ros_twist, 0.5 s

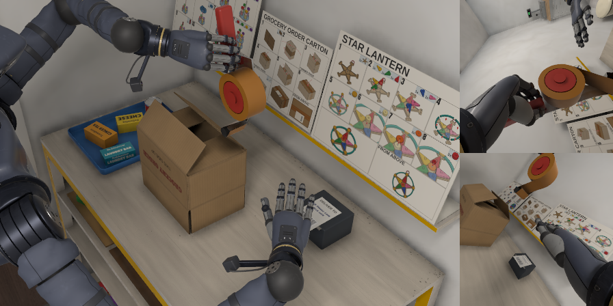R 564 -322 1062, 39 51 -77, 47 61 64, 30, tips 58 102 74, 26 141 100, 5 153 102, -17 145 97, -40 122 86. L 569 -74 1357, 94 3 -34, -10 98 -18, 16, tips 15 -29 124, 23 -60 125, 4 -60 124, -12 -59 122, -27 -58 109. Base. Camera 28 -1054 1993, 38 69 -62, 88 -48 0

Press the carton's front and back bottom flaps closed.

right_twist: {linear: {x: -0.116, y: 0.159, z: 0.094}, angular: {x: -0.06, y: 0.22, z: 0.10}}
right_gripper: {position: 0.029}
right_thumb: {thumb_x: 0.000, thumb_y: -0.001, thumb_z: 0.002}
right_index: {index_x: 0.001, index_y: 0.000, index_z: 0.000}
right_middle: {middle_x: 0.000, middle_y: 0.000, middle_z: 0.000}
right_ring: {ring_x: 0.000, ring_y: 0.000, ring_z: 0.000}
right_little: {little_x: 0.000, little_y: 0.000, little_z: 0.000}
left_twist: {linear: {x: 0.000, y: 0.000, z: 0.000}, angular: {x: 0.00, y: 0.00, z: 0.00}}
left_gripper: {position: 0.001}
left_thumb: {thumb_x: 0.000, thumb_y: 0.000, thumb_z: 0.000}
left_index: {index_x: 0.000, index_y: 0.000, index_z: 0.000}
left_middle: {middle_x: 0.000, middle_y: 0.000, middle_z: 0.000}
left_ring: {ring_x: 0.000, ring_y: 0.000, ring_z: 0.000}
left_little: {little_x: 0.000, little_y: 0.000, little_z: 0.000}
cmd_vel: {linear: {x: 0.000, y: 0.000}, angular: {z: 0.000}}
